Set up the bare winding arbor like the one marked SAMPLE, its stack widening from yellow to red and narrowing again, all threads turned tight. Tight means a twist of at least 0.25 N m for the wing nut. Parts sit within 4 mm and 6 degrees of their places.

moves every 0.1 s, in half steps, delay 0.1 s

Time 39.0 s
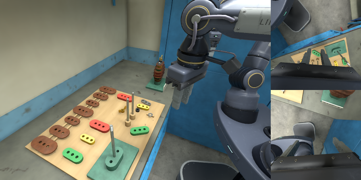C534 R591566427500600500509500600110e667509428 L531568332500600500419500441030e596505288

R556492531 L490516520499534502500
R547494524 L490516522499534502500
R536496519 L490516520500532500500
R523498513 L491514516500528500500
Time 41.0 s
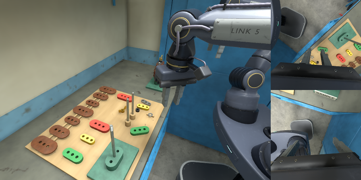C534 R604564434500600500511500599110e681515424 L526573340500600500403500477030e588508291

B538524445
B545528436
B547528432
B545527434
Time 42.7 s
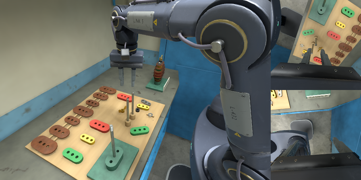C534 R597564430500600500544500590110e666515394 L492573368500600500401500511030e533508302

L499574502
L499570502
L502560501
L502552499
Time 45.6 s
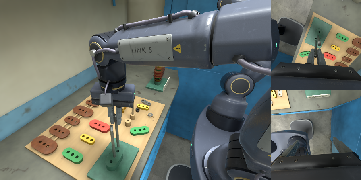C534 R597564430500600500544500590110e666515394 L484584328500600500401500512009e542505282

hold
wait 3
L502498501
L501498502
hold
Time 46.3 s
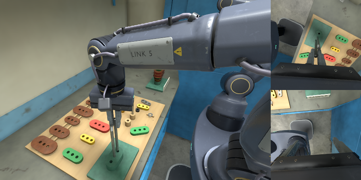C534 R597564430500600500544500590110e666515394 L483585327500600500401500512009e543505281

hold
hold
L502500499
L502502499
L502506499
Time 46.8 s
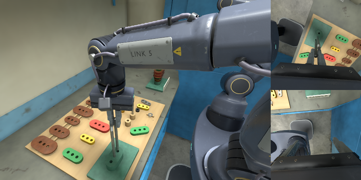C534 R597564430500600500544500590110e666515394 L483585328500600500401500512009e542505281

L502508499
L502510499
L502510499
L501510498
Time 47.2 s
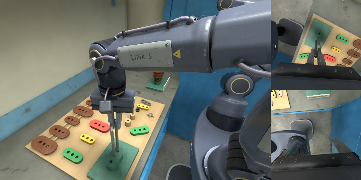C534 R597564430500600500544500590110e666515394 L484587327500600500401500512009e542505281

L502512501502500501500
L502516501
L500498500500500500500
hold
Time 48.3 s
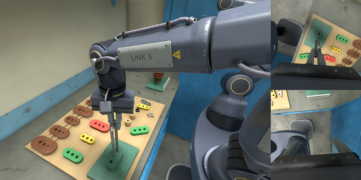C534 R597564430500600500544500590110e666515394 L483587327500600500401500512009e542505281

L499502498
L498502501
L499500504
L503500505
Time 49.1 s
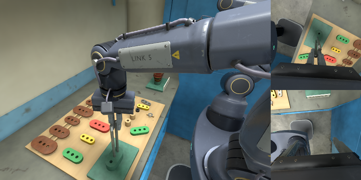C534 R597564430500600500544500590110e666515394 L484588328499600499401499512009e542505282

L502498494
L497500495
L497500497
L498500501
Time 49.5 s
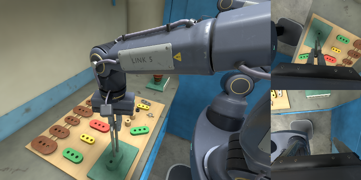C534 R597564430500600500544500590110e666515394 L483589327500600501401500512009e542505281

L499502504
L501502504
L505500504
L506500500
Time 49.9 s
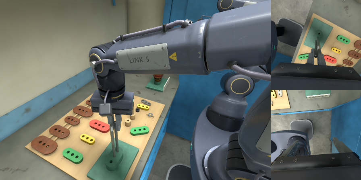C534 R597564430500600500544500590110e666515394 L483589328501600499401501512009e541505282

L507500498
L506500495
L501500498
hold
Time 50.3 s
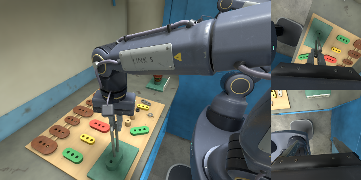C534 R597564430500600500544500590110e666515394 L484589327499600500401499512009e542505281

L500500500
hold
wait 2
L501502498
L501506498
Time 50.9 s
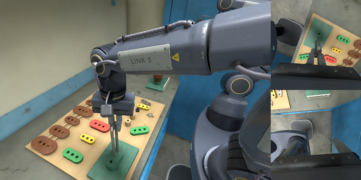C534 R597564430500600500544500590110e666515394 L484589328500600500401500512009e542505282

L502508499
L502508501
L502508501
L501508498
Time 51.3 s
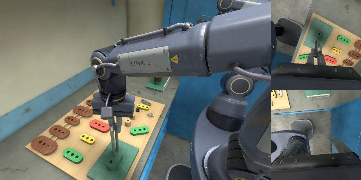C534 R597564430500600500544500590110e666515394 L483591327500600500401500512009e541505282

L501506498
L502506499500500500515
L502504501500500500500
hold
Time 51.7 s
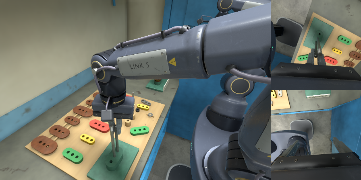C534 R597564430500600500544500590110e666515394 L483593327500600500401500512009e540506282

L501500498
hold
hold
hold
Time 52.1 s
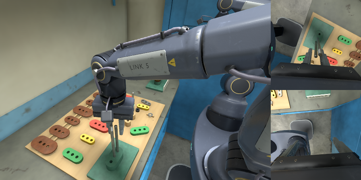C534 R597564430500600500544500590110e666515394 L483593327500600500401500512024e540506282

hold
hold
L502496501
L502486501
L503470503500502500500
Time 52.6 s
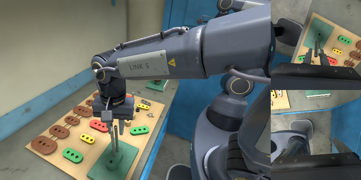C534 R597564430500600500544500590110e666515394 L483593327500600500401500512024e540506282

L506448514500508500500
L510436530500512500503
L516444554500514500500
L520462574500512500505
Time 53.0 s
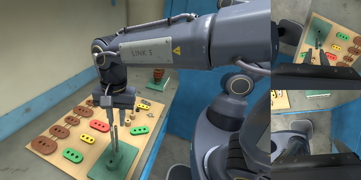C534 R597564430500600500544500590110e666515394 L484584331500600500401500516024e542505282

L523482586500512500500
L526496591500512500504
L527506589500512500500
L524512590502514501500
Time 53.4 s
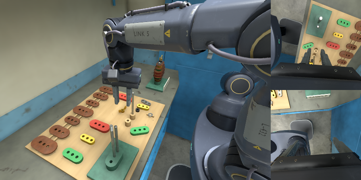C534 R597564430500600500544500590110e666515394 L489579348500600500403500526031e538506289

L525516588502514501500
L525518588502514501500
L524518582500512500500
L519516570500512500500
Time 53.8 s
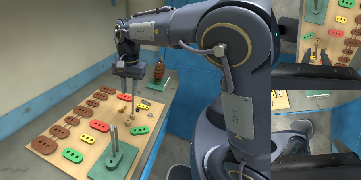C534 R597564430500600500544500590110e666515394 L494582368500600500406500535031e532508301

L514510552502512501500
L510506532502512501500
hold
L504500501500504500500
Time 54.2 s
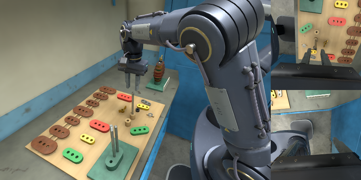C534 R597564430500600500544500590110e666515394 L497585380500600500410500543031e529511310

hold
L501498498
L501502498
L501514496
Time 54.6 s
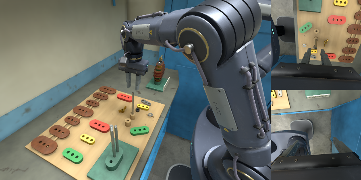C534 R597564430500600500544500590110e666515394 L497585380500600500411500545031e528511310

L501530496
L499542496
L501544496
L501538498
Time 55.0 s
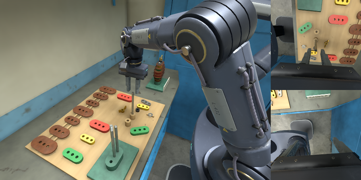C534 R597564430500600500544500590110e666515394 L497591380500600500411500545031e527512311

L502530499500500500470
L501518498
L501508498
hold
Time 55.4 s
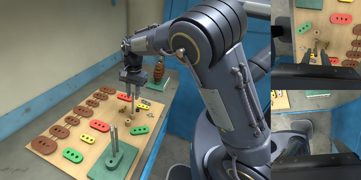C534 R597564430500600500544500590110e666515394 L497597380500600500411500545031e526513312

hold
hold
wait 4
L501498496
hold
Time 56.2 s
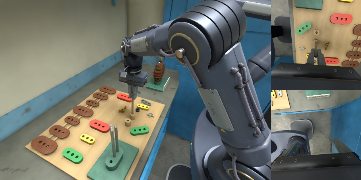C534 R597564430500600500544500590110e666515394 L497598380500600500411500545009e526513312

hold
hold
L503482497
L503462497
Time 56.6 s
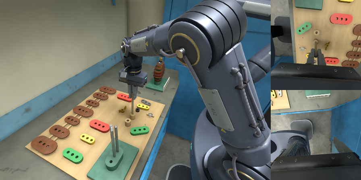C534 R597564430500600500544500590110e666515394 L497598380500600500411500545009e526513312

L502440499
L501428498
L498438493
L490458485
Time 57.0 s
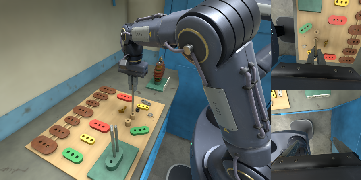C534 R597564430500600500544500590110e666515394 L497585380500600500411500545009e528511310

L473476463
L454486441
L444494426
L442498421
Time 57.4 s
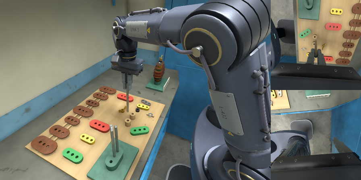C534 R597564430500600500544500590110e666515394 L490581371500600500411500545009e529510305

L441500414
L442500413
L446500412
L449502408
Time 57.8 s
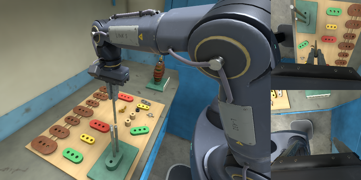C534 R597564430500600500544500590110e666515394 L477581353500600500411500545009e528510296

L458504409
L464506407
L480508405
L498508406
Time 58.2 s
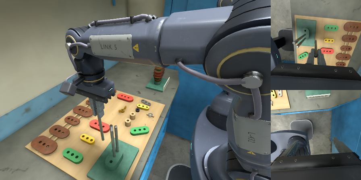C534 R597564430500600500544500590110e666515394 L468582333500600500411500545009e530510288

L527508420
L550508442
L552506465
L537502486
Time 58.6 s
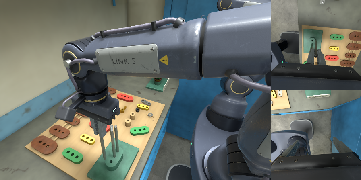C534 R597564430500600500544500590110e666515394 L475585318500600500411500545009e539507280

L520500497
hold
hold
hold
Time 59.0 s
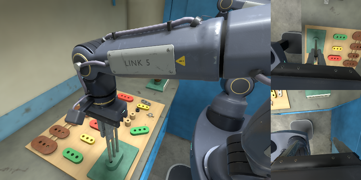C534 R597564430500600500544500590110e666515394 L478585317500600500411500545009e543506278

hold
L502502501
L502504501
L502508499
L501508498
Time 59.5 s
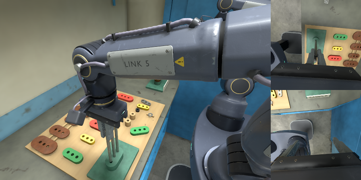C534 R597564430500600500544500590110e666515394 L478586317500600500411500545009e543506278

L501510498
L502510501
L502510501
L501510498
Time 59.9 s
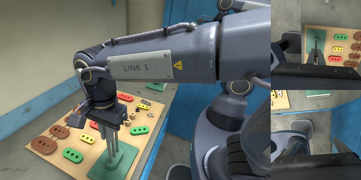C534 R597564430500600500544500590110e666515394 L478588317500600500411500545009e542506278

L501510498
L502510499
L502510501
L502510501
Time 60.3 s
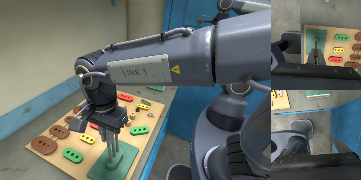C534 R597564430500600500544500590110e666515394 L478591317500600500411500545009e541506278

L501510498
L501508498500500500515
L502506499
L502504501500500500500
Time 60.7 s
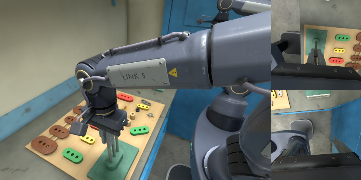C534 R597564430500600500544500590110e666515394 L478593317500600500411500545009e540506278

hold
hold
L501498498
hold
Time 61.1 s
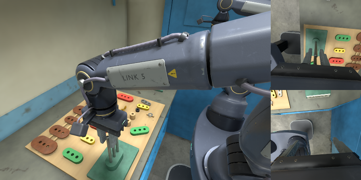C534 R597564430500600500544500590110e666515394 L478593317500600500411500545024e540507278

hold
hold
L502484501
L502466501
L502438501498508501500
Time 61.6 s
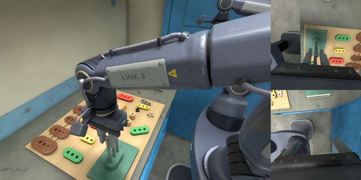C534 R597564430500600500544500590110e666515394 L478592317500600500411500545024e541506278

L499416504494518505503
L496406513492526506500
L490410526490532507508
L482434549490534507500
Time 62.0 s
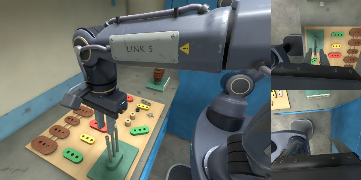C534 R597564430500600500544500590110e666515394 L478576319497600497416499555024e544505278

L474464569489534509506
L468498582489534509500
L466524588491536510507
L467542584492534512500
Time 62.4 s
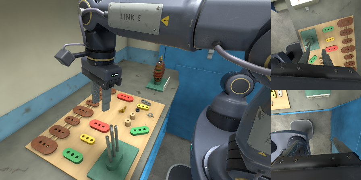C534 R597564430500600500544500590110e666515394 L473567332489599490433500574038e537507285

L469550579492534512506
L470554577494534513500
L470558575494534513503
L473558571496534513500
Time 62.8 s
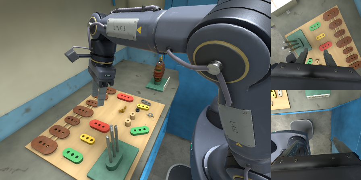C534 R597564430500600500544500590110e666515394 L465578350479597489454500589051e527511296

L473560571496536513500
L474560569498534514500
L473560571500534515500
L471560571500534515500
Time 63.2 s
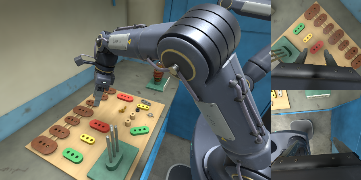C534 R597564430500600500544500590110e666515394 L459591365467594492478500597054e520517306

L471560571500534515500
L471560573502536515500
L471558573502536515500
L471554571502534515500
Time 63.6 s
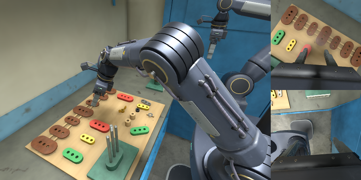C534 R597564430500600500544500590110e666515394 L453604381457590502504500600054e513524316

L471550573504534516500
L471542573506534514500
L472532567506534514500
L477520552505530512500
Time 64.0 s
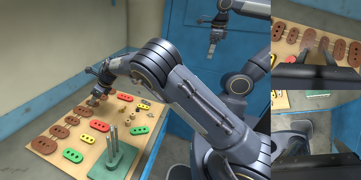C534 R597564430500600500544500590110e666515394 L446615397450585515528500596054e508533325

L484508533505524510500
L492500512505514506500
L499498502
hold
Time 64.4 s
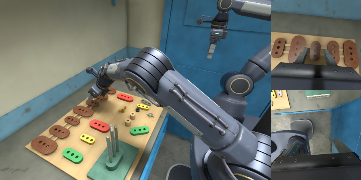C534 R597564430500600500544500590110e666515394 L443618406448581526545500589054e506538327

hold
L501508496
L502520494
L504528495
